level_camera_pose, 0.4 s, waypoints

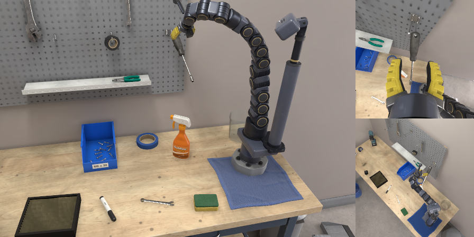R 30 364 1197, -14 64 76, 93 -18 32, 51. Camera 972, 2 53 85, 100 -3 0
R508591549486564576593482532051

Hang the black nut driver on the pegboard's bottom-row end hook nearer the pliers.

R508589547487564576593482531049
